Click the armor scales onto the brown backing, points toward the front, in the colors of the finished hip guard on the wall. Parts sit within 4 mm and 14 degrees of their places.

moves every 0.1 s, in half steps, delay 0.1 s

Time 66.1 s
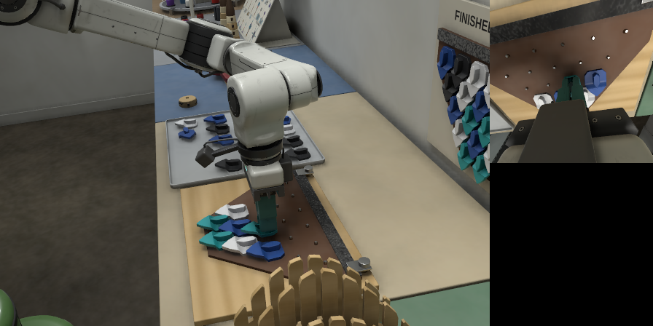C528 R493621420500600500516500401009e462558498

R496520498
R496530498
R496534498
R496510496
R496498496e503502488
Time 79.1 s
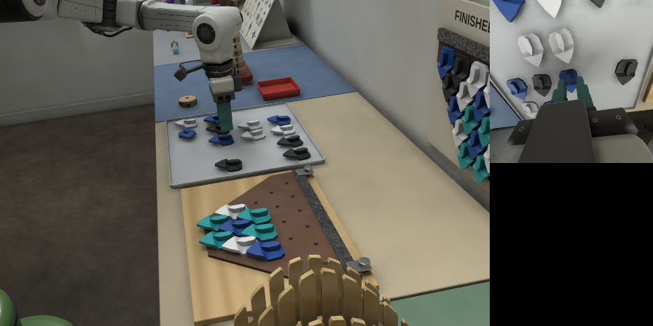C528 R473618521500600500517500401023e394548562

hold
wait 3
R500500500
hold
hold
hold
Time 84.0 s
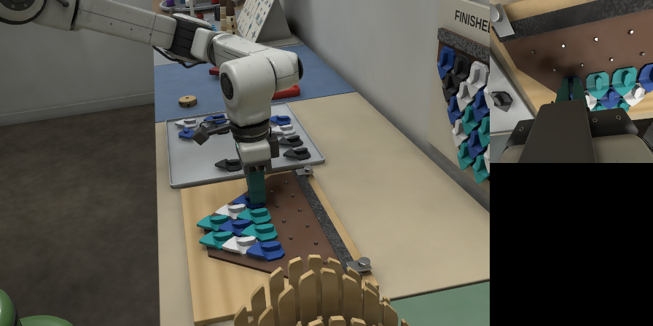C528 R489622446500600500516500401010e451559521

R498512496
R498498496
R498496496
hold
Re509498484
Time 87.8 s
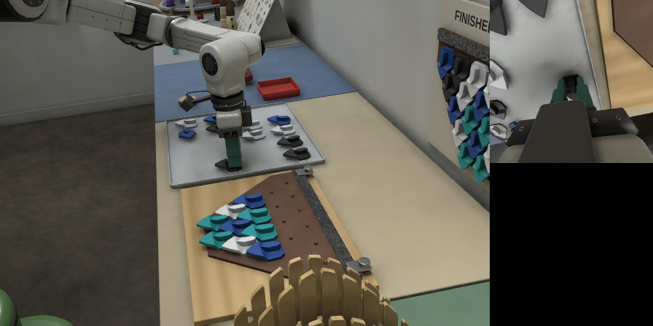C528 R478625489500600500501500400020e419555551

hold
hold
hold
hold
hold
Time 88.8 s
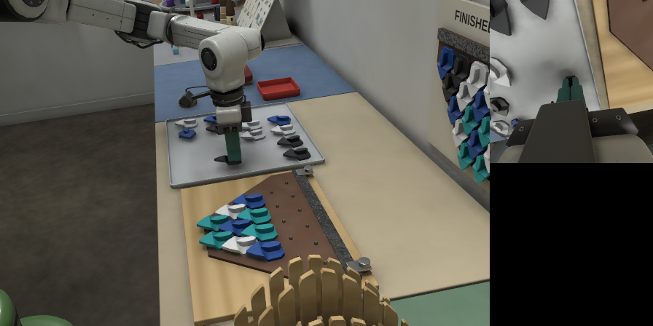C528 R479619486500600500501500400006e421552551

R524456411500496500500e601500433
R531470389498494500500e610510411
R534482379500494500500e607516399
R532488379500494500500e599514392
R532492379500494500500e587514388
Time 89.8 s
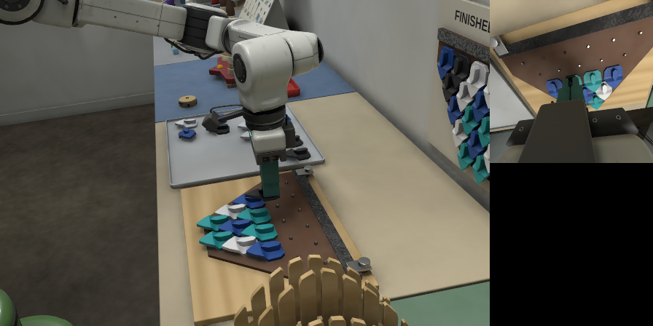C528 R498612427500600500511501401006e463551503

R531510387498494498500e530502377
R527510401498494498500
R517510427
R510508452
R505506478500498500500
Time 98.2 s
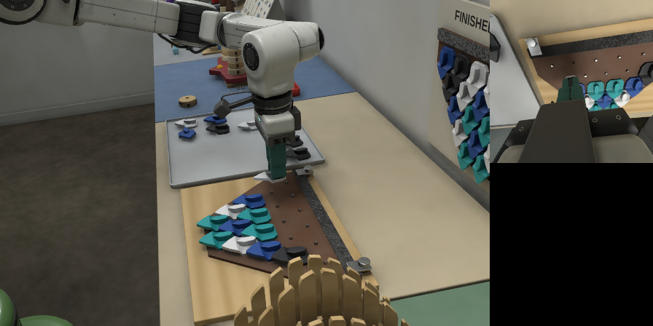C528 R501612442500600501520501402006e458551516

R508510376500506500500e546510376
R505512386500506498500e535510384
R502510416
R500506446498502500500
R499502474
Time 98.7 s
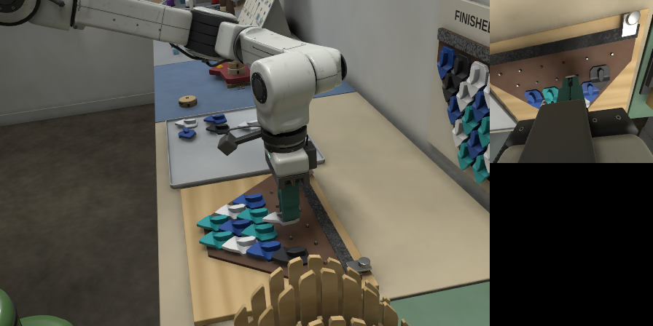C528 R503615417500600501516501401006e466551493

R496500490
hold
hold
R496514498
R496528496
R496532496
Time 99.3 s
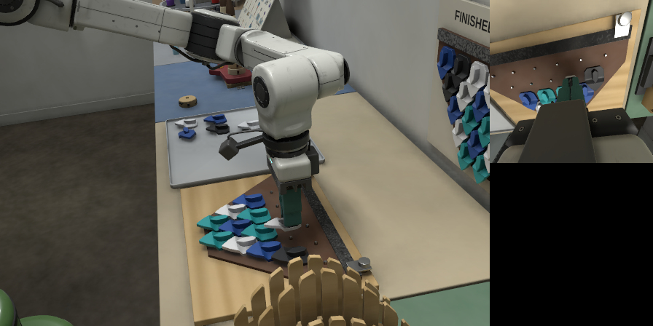C528 R503617416500600500516500401006e465553492

R496524498
R496520498
R496520498
R496520498
R496524498
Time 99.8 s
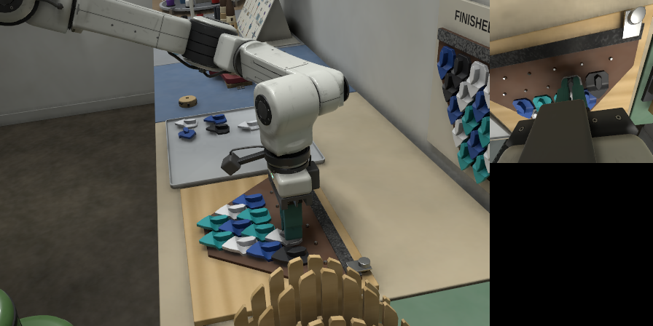C528 R503622416500600500516500401010e465555491

R498512498
R498500498e503502480
R498496498
hold
hold
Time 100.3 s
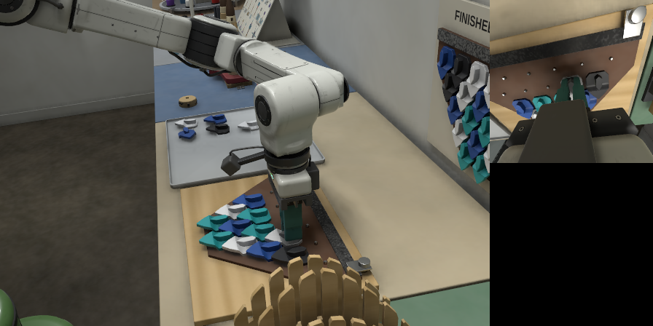C528 R503622416500600500516500401011e465554492

R498498498500500498512
hold
hold
hold
hold
hold
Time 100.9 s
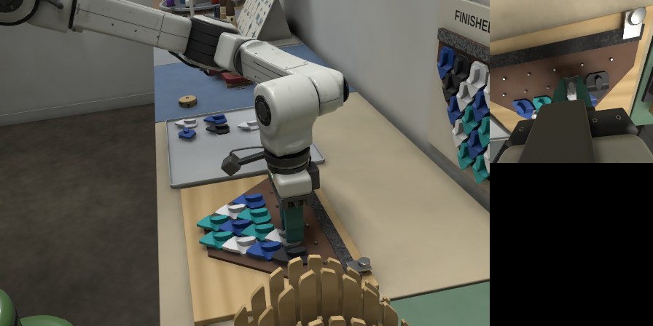C528 R503622416501600500516500401023e465554492

hold
hold
R496482500
R495468512
R500466548500502502500
R502474586500504502500
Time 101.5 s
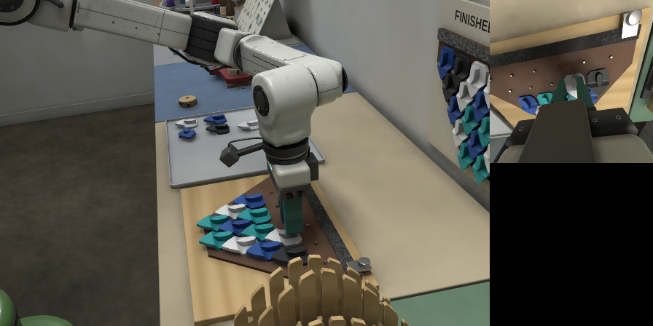C528 R503617421500600500515500401023e465553496

R505480612500506500500e477500575
R504486620500510500500e470496581
R506490624500510500500e467500573
R506494626502510502500e463504566
R506496626502512502500e463500558
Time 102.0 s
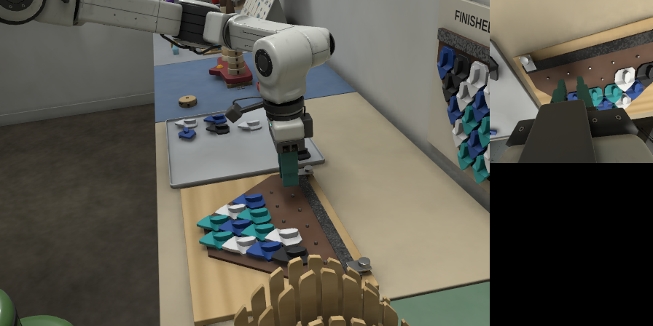C528 R505614454500600500507500400023e454550523

R506498626500512500500e462502552
R506498626500510500500e462504544
R506500624500510500500e468502535
R506500624500512500500
R506500626500512500500
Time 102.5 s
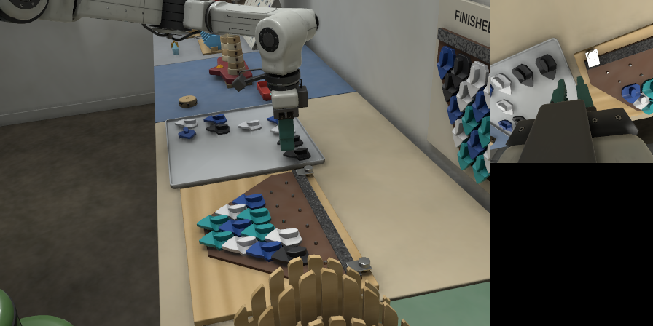C528 R507614488500600500496500400023e438547542

R506500624500510500500
R504502622500512500500e496500504
R506504622500512500500e502498498
R506504620500512498500e510502492
R505506610500514498500
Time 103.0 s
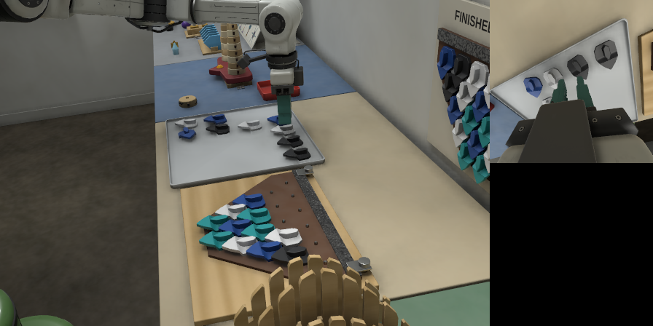C528 R509615522500600500486500401023e425544552

R504506596500514498500
R505506568500512498500
R502504538500510498500
R502500510
hold
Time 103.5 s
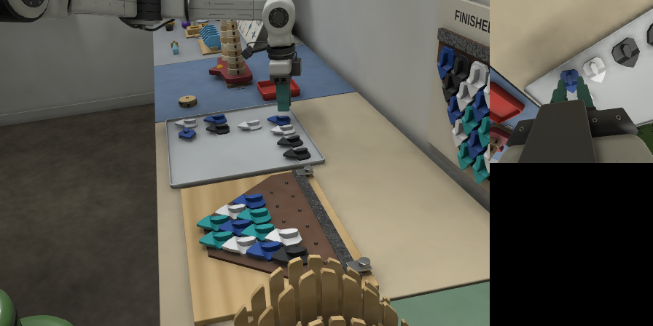C528 R510618542500600500480500402023e421545554

hold
hold
R499512482
R499528482500504498500
R497530480
R499520480498504498477
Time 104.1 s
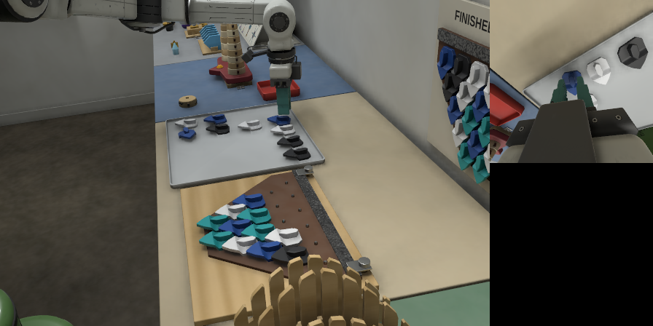C528 R510622542500600500480500402023e422547553

R501510480498506498500
R501504478
hold
hold
hold
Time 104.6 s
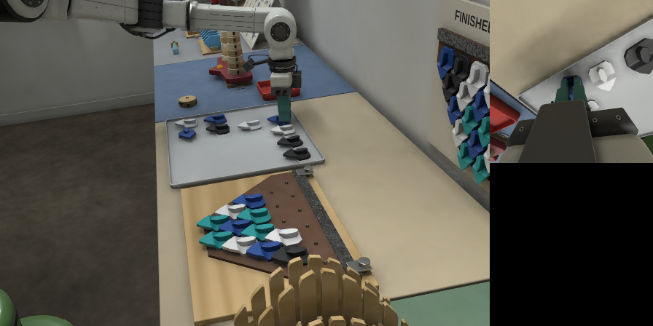C528 R510626542499600500481500402010e422549552

hold
hold
hold
hold
R499474480e556498467
R497456476e553486472
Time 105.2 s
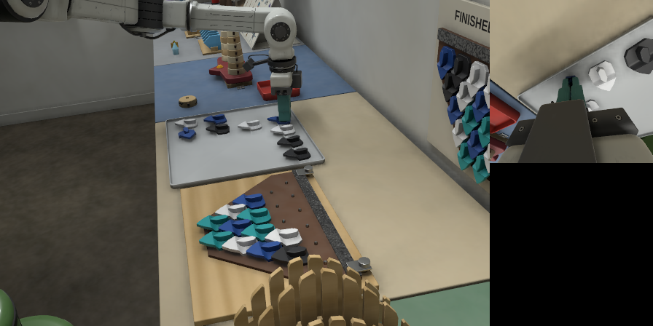C528 R510625542499600500481500402006e422548552

R495442444498502498500
R492444408500498498500
R490456379500496498500
R486470365498492500500e574514449
R486482359498490500500e581518442
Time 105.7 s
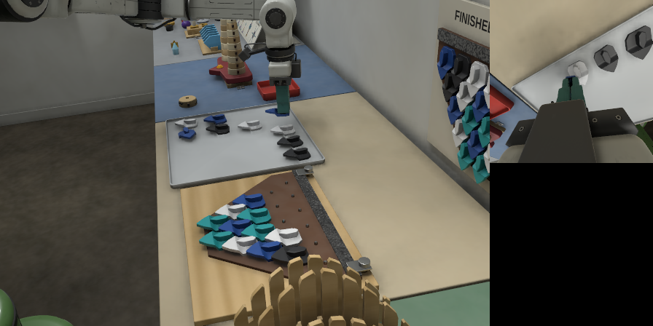C528 R509614524500600501485501401006e425544552

R486486361500490500500e583520436
R484492363500490500500e583524430
R484494363498488500500e584524424
R484496363498488500500e584524418
R486498365498486500500e584524410
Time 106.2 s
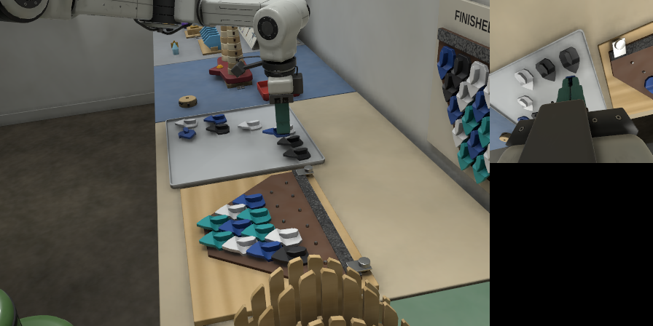C528 R506611488500600501496501400006e439546541

R486500365498486500500
R486502365500488500500
R486504363500488500500
R486506365498488500500e565524385
R484510371498488500500e555518388
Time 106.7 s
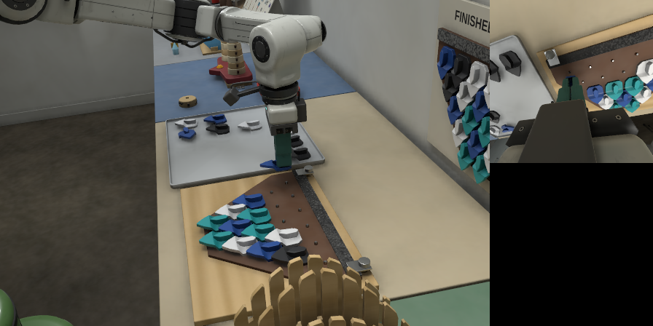C528 R503612452500600501508501400006e455550520

R485510383500488498500
R488510409500490498500
R491508442
R493504472498498500500
hold
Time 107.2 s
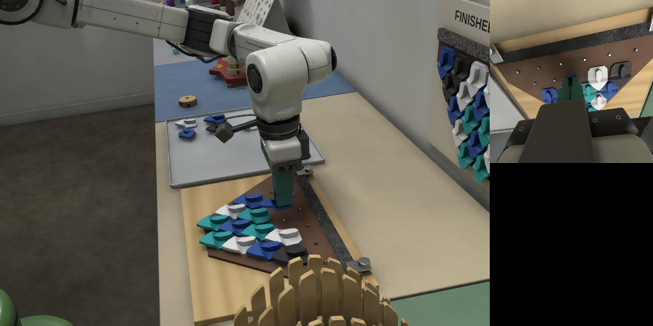C528 R501615429500600501516501401006e462552504

hold
hold
R498512496
R498526496
R498530496
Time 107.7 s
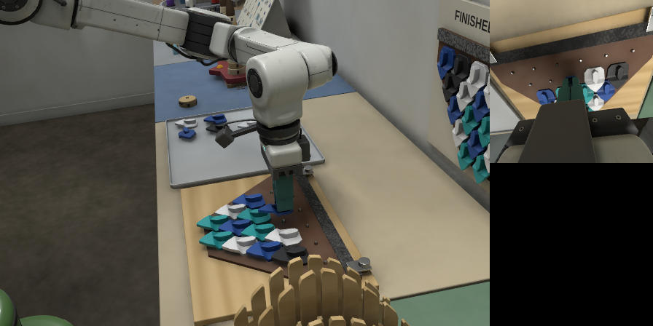C528 R501618428500600500516500401007e462554503

R498526498
R496522498
R496518498
R498520498
R498522498e503514476
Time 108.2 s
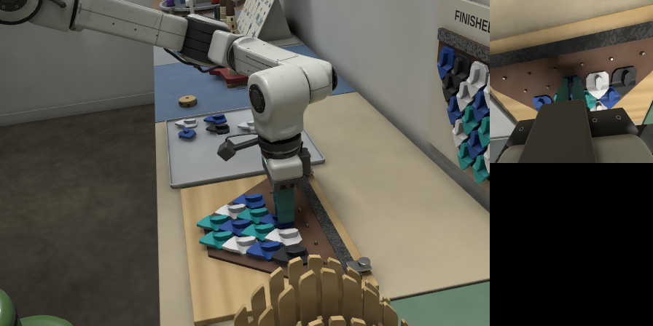C528 R501622428500600500516500401010e461556503

R498510498
R498498498
R498496498
hold
hold
R498496498500500500512
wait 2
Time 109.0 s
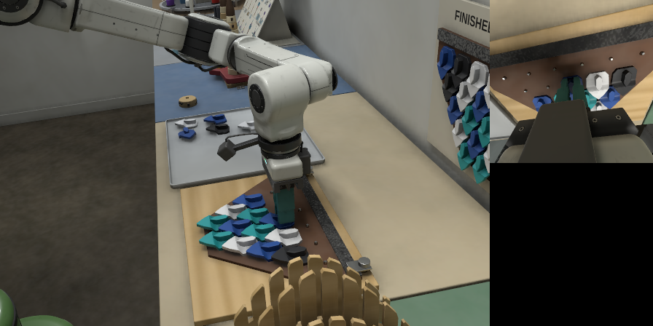C528 R501622428500600500516500401011e461555503

hold
hold
hold
R496500496
hold
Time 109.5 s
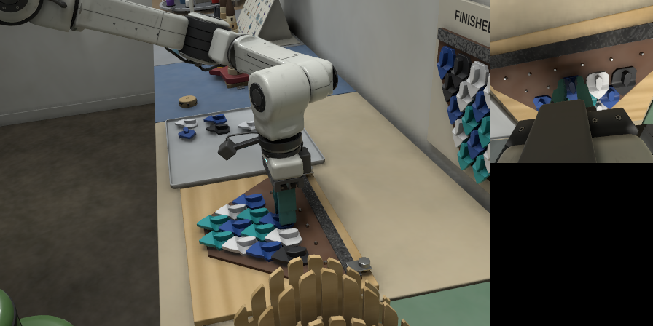C528 R501622429500600500516500401023e461555503

hold
hold
R496482502
R497466512
R504464548
R508472586e482492551
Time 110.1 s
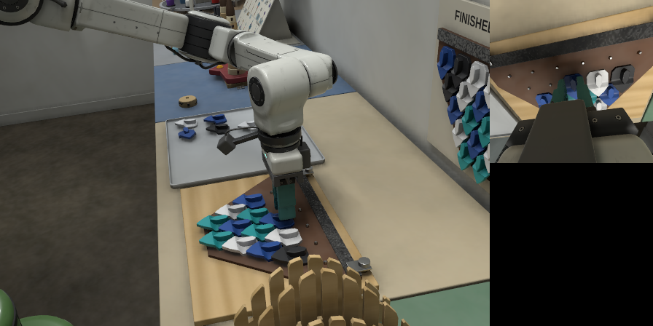C528 R502618431500600500516500401023e460553507

R511480615e471494567
R510486623e465498566
R510492627e461502560
R510494627e462502552
R512498629e464502544
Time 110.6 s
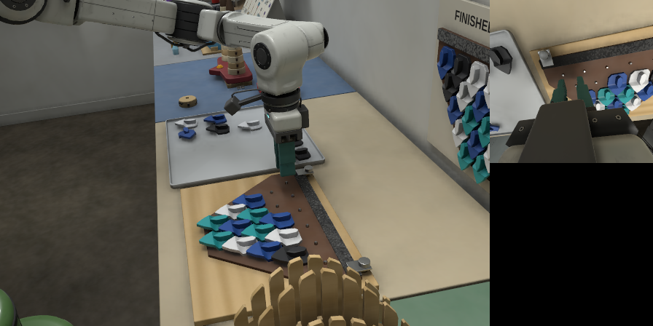C528 R505614463500600500516500401023e447550531

R512500629e468502535
R512500629e473502527
R512502627e479504517
R512504625e488504509
R510504621e496504502
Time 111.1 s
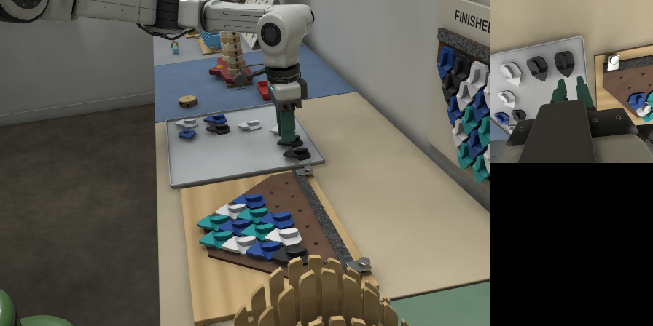C528 R508614498500600500516500401023e432547546

R511506615500502498500e504506494
R511508603e517508485
R507508574
R504506542
R499502514500504498500
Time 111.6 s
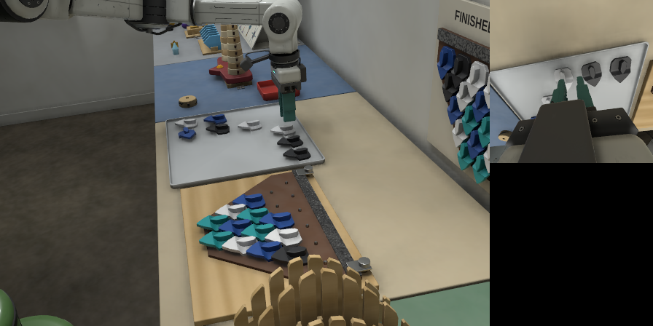C528 R511617525500600500516500401023e425546551

R498498496
hold
hold
R497514488
R497532488
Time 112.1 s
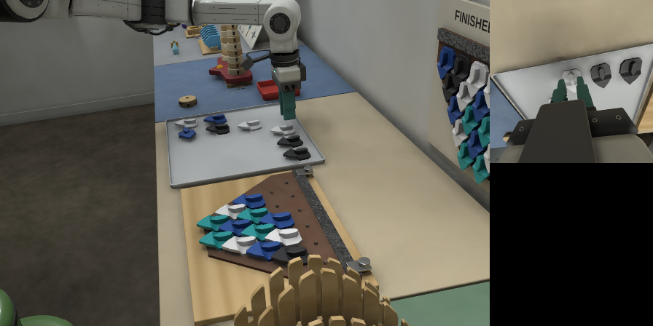C528 R511619528500600500516500401023e425547551

R497532486
R499522484498502498477
R499512486
R497504486
hold
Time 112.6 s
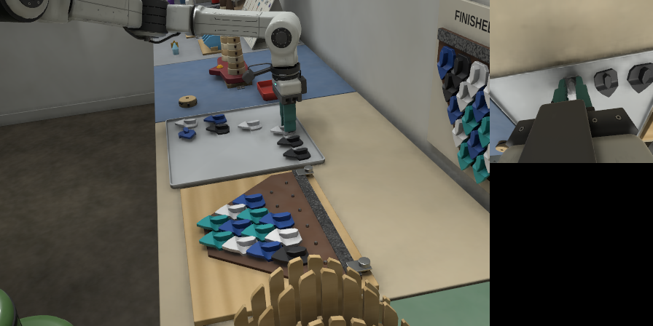C528 R511626528500600500517500401012e425551549

hold
hold
hold
hold
hold
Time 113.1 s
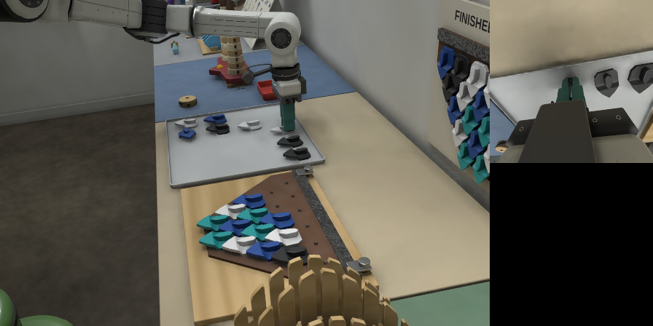C528 R511626528500600500517500401006e425551549

hold
hold
hold
R499496486
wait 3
R499480486
R497464482
R494446460e555484471
R489440431500502500500
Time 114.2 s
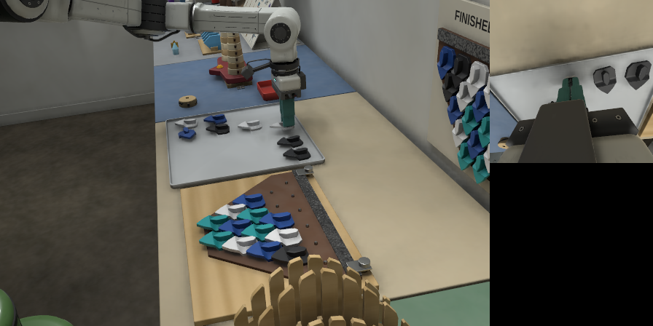C528 R511620526500600500517500401006e425548551

R487450401
R481468383
R480482375e573516441
R480488375e575514437
R480490375e575518431
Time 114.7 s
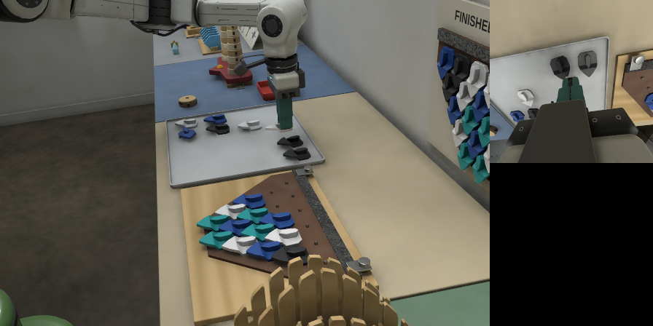C528 R507612498500600501516501401006e433546546

R480494375e576522425
R480498377e574524419
R480502377e572524413
R480504377e568524409
R480506377
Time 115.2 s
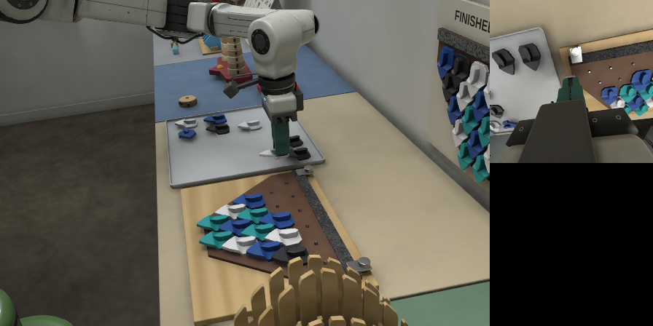C528 R503612465500600500516500401006e448549531

R479508385
R481512397
R485512425500500500500
R490508451e524510447
R495504476e516506465
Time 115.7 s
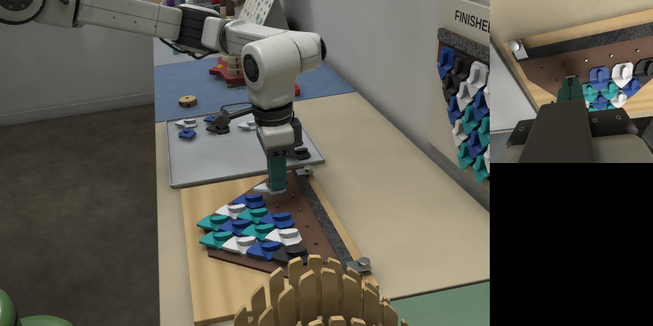C528 R499615442500600501516501401006e457552515

R496500492
hold
R496498498
hold
hold
hold
R496498496
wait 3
R496512498
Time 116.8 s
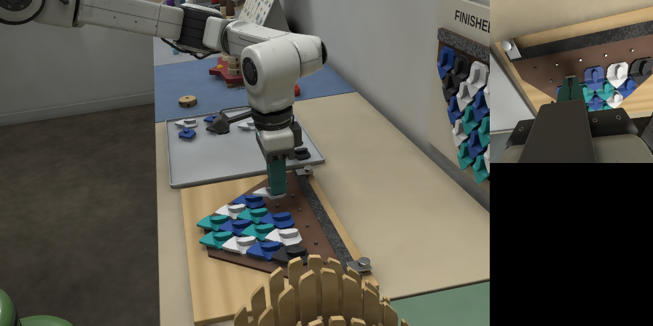C528 R499615441500600500516500401006e457552515

R496526496
R496530496
R496524496
R496520498
R496520498
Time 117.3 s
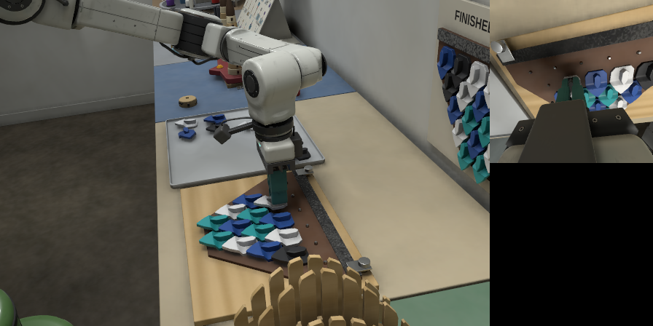C528 R499621441500600500516500401009e456556514

R496520498
R496524498
R498510498
R496498498
R496496498
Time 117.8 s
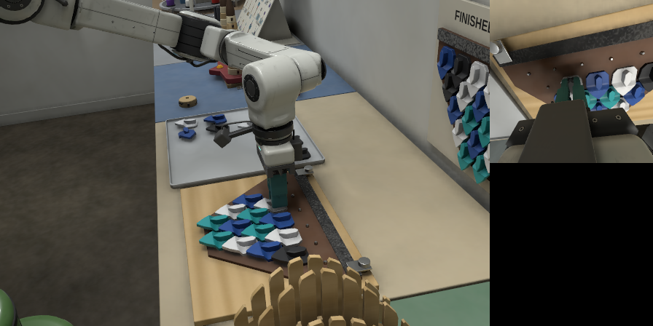C528 R499622441500600500516500401010e456556514

hold
hold
R498496496500500500512
hold
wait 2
R496498498
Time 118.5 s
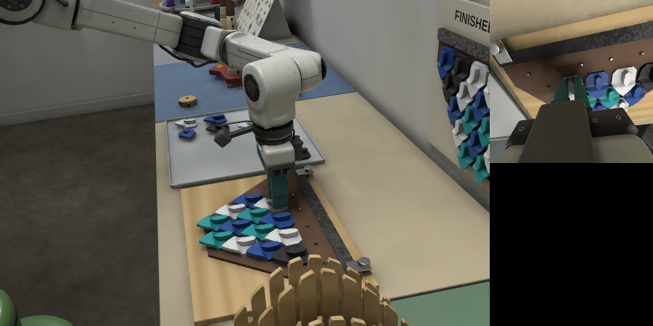C528 R499622441500600500516500401023e456556514

hold
hold
hold
R498482500
R500466508e510488490
R512462543e501482512
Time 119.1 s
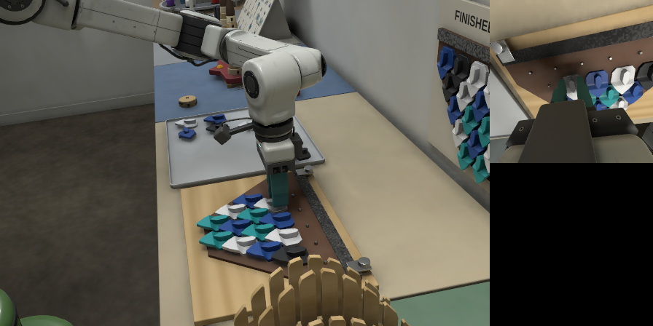C528 R499619442500600500516500401023e456554515

R526468581e488484534
R535478608
R539488618
R538498622
R536502622e483498521
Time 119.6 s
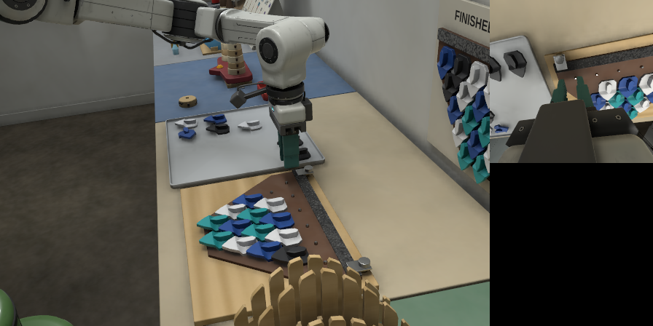C528 R509614470500600500516500401023e447550531

R535506612e492498510
R532510598500502498500e502504496
R521514569
R512510541
R503504514
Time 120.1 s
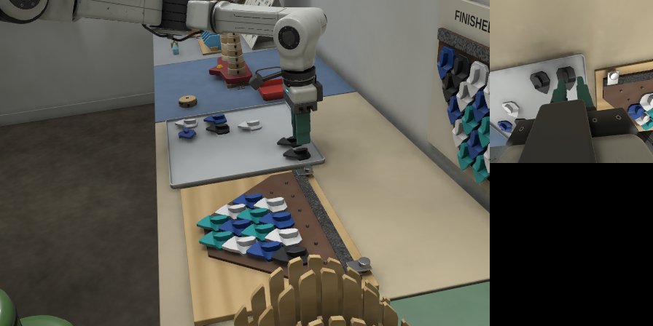C528 R516617494500600500516500401023e440548539

R498500498
hold
hold
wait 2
R495512488
R493528488
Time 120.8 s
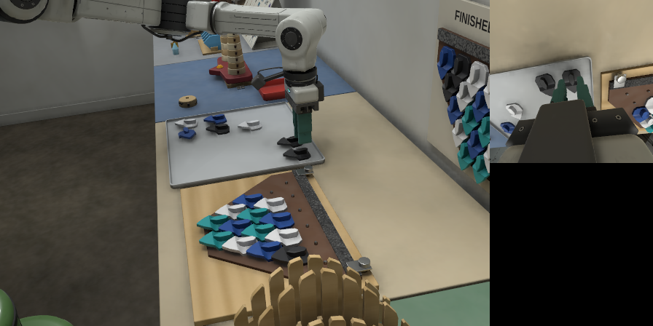C528 R517618495500600500516500401023e440549539

R492532490
R494522490498502498477
R495512488
R495504488
hold
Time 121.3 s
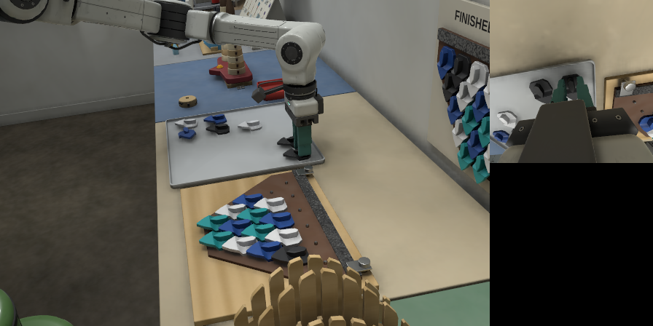C528 R516625495500600500517500401018e439553538

hold
hold
hold
hold
hold
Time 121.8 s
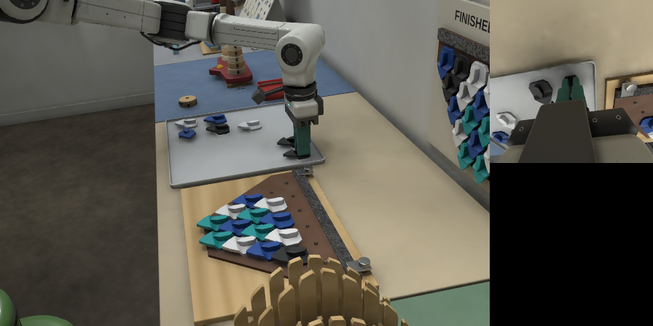C528 R516626495500600500517500401007e439553538

hold
hold
hold
R497496488
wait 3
R495480488
R493464486
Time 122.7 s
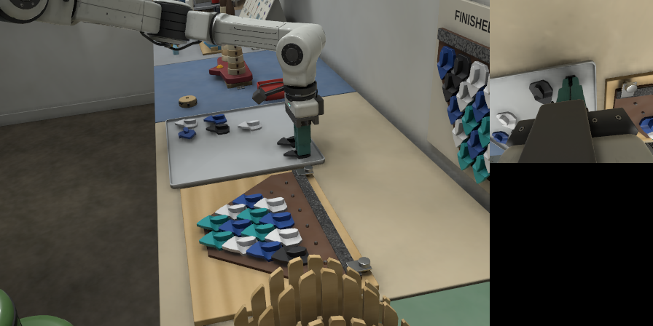C528 R517626495500600500517500401006e439552538

R485442469e539482470
R476434447500502500500
R464446420
R451468398
R443484387
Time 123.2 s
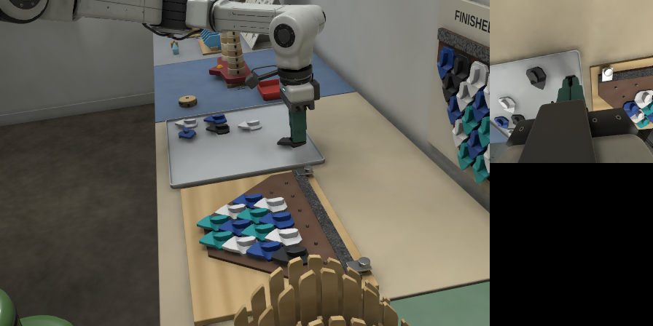C528 R511613484500600501517500401006e443548537

R445496387e549520434
R451508396
R456512408
R465514432
R476512459
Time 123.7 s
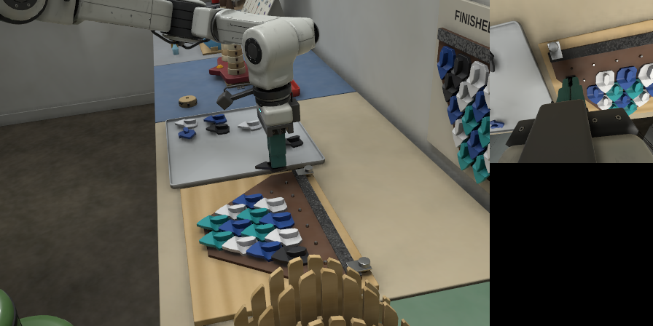C528 R499614457500600500516500401006e450552526

R487508479
hold
hold
hold
R496514498
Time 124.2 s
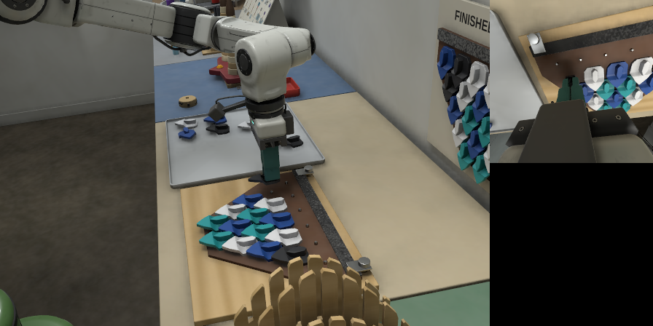C528 R497615453500600500516500401006e451553525

R496526498
R496530498
R496524498
R496522496
R498520496e511512474
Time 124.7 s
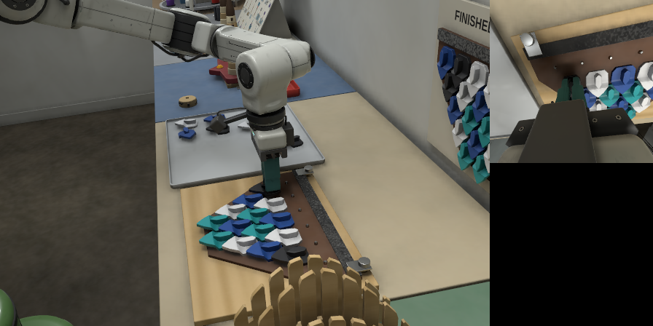C528 R497622453500600500516500401009e449557524

R498520498
R498522498
R498512498
R498498498
R498496498
